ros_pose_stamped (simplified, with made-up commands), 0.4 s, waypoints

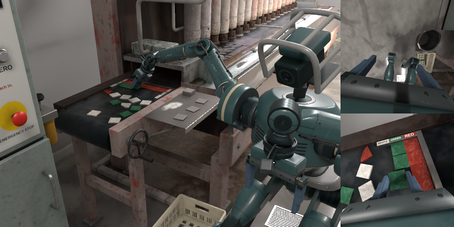R 28 -884 839, 13 -59 -79, -98 -22 0, 47. L 395 132 930, 0 0 -100, 0 -100 0, 110. Base. Camera 955 395 1433, -61 -66 -44, -73 68 -2
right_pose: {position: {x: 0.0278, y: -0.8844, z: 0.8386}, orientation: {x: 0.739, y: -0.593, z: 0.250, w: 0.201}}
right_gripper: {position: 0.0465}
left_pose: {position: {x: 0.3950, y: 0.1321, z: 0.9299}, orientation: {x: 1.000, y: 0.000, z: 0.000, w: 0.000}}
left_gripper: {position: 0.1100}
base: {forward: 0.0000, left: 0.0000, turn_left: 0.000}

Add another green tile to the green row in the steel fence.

right_pose: {position: {x: 0.0276, y: -0.8851, z: 0.8366}, orientation: {x: 0.740, y: -0.591, z: 0.252, w: 0.201}}
right_gripper: {position: 0.0415}
left_pose: {position: {x: 0.3950, y: 0.1322, z: 0.9299}, orientation: {x: 1.000, y: 0.000, z: 0.000, w: 0.000}}
